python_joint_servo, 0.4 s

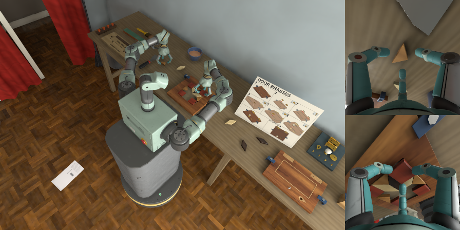R joints 97 3 -102 65 -108 106 7, 546 13 857, -11 -4 -99, -93 -34 11, 47, tips 0 -32 137, 26 15 135, -28 17 135. L joints 84 52 -77 63 -136 117 30, 570 465 848, 0 0 -100, 53 85 -1, 61, tips 0 39 141, 33 -19 141, -33 -19 141. Torso joints 261. Base. Camera -337 -496 1995, 42 38 -83, 71 -70 4
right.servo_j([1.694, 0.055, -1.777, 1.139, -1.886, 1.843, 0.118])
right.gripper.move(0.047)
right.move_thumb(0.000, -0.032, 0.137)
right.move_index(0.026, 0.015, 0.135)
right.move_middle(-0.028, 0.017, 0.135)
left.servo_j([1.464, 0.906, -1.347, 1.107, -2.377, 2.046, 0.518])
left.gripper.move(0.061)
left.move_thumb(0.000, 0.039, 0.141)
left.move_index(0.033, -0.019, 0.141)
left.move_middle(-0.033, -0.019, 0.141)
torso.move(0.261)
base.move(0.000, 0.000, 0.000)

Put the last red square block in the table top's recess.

right.servo_j([1.681, 0.054, -1.779, 1.143, -1.891, 1.830, 0.129])
right.gripper.move(0.033)
right.move_thumb(0.000, -0.026, 0.135)
right.move_index(0.019, 0.013, 0.133)
right.move_middle(-0.018, 0.010, 0.130)
left.gripper.move(0.062)
left.move_index(0.033, -0.019, 0.140)
